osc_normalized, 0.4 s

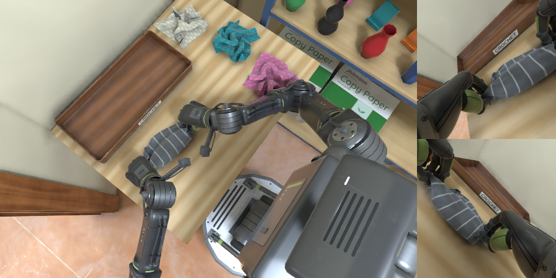R 437 -99 26, 9 1 -100, 98 16 9, 0, tips 16 43 122, 21 58 125, 4 56 124, -13 53 122, -27 55 109. L 450 99 26, 3 0 -100, -99 14 -3, 0, tips 16 -43 122, 21 -58 125, 4 -59 124, -12 -55 122, -28 -57 109. Base. Camera 227 96 933, 14 -21 -97, -81 -59 1

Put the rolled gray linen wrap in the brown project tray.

[-0.002, 0.006, 0.067, 0.000, 0.000, 0.000, 1.00, 0.000, 0.000, 0.000, 0.000, 0.000, 0.000, 0.000, 0.000, 0.000, 0.000, 0.000, 0.000, 0.000, 0.000, 0.000, -0.001, 0.000, 0.063, 0.000, 0.000, 0.000, 1.00, 0.000, 0.000, 0.000, 0.000, 0.000, 0.000, 0.000, 0.000, 0.000, 0.000, 0.000, 0.000, 0.000, 0.000, 0.000, 0.000, 0.000, 0.000]
